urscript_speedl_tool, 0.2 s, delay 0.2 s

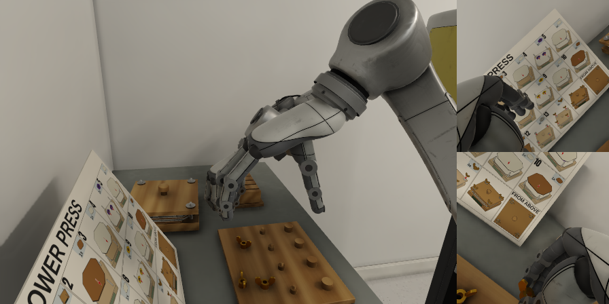R -2 375 642, 0 100 0, -97 0 -26, 8, tips 16 36 134, 26 61 136, 7 61 135, -11 45 63. L 63 197 356, 0 100 0, 100 0 5, 104, tips 9 10 133, 25 -112 135, 6 -113 135, -11 -113 131. Base. Camera 454, 1 33 94, 100 -2 0

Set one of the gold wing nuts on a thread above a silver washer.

speedl(in_tool([-0.107, 0.115, -0.069, 0.00, 0.02, -0.57]), a=5) # right
rq_move(255) # right
set_thumb([0.000, 0.000, 0.000]) # right
set_index([0.000, 0.000, 0.000]) # right
set_middle([0.000, 0.000, 0.000]) # right
set_ring([0.000, 0.000, 0.000]) # right
speedl(in_tool([0.000, 0.000, 0.000, 0.00, 0.00, 0.00]), a=5) # left
rq_move(0) # left
set_thumb([0.000, 0.000, 0.000]) # left
set_index([0.000, 0.000, 0.000]) # left
set_middle([0.000, 0.000, 0.000]) # left
set_ring([0.000, 0.000, 0.000]) # left
set_base([0.000, 0.000, 0.00])
